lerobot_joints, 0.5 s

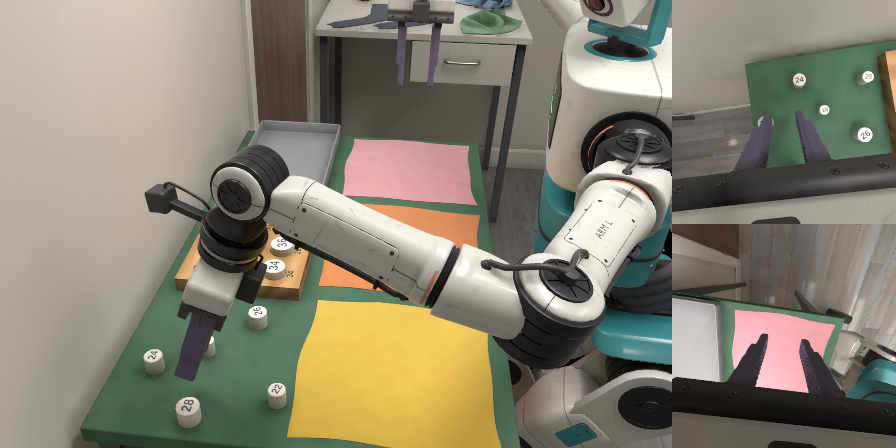R joints 122 53 -98 104 -64 99 -48, 414 -236 998, -1 9 -100, -98 -18 0, 50. L joints 87 75 -71 81 -98 87 15, 523 545 921, 34 6 -94, 17 -98 0, 37. Torso joints 257. Base. Camera 200 1015 1468, 25 -80 -55, -95 -30 0
{"right_j1.pos": 121.7, "right_j2.pos": 53.2, "right_j3.pos": -98.0, "right_j4.pos": 104.0, "right_j5.pos": -63.5, "right_j6.pos": 98.7, "right_j7.pos": -47.6, "right_grip.pos": 39, "left_j1.pos": 87.4, "left_j2.pos": 75.4, "left_j3.pos": -71.3, "left_j4.pos": 81.2, "left_j5.pos": -98.2, "left_j6.pos": 86.6, "left_j7.pos": 14.6, "left_grip.pos": 29, "t1.pos": 256.6, "forward.pos": 0.0, "left.pos": 0.0, "turn_left.pos": 0.0}

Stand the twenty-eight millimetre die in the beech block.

{"right_j1.pos": 121.7, "right_j2.pos": 53.1, "right_j3.pos": -98.1, "right_j4.pos": 104.0, "right_j5.pos": -63.6, "right_j6.pos": 98.7, "right_j7.pos": -47.6, "right_grip.pos": 39, "left_j1.pos": 84.8, "left_j2.pos": 77.4, "left_j3.pos": -71.5, "left_j4.pos": 77.0, "left_j5.pos": -97.4, "left_j6.pos": 83.1, "left_j7.pos": 8.8, "left_grip.pos": 29, "t1.pos": 256.6, "forward.pos": 0.0, "left.pos": 0.0, "turn_left.pos": 0.0}
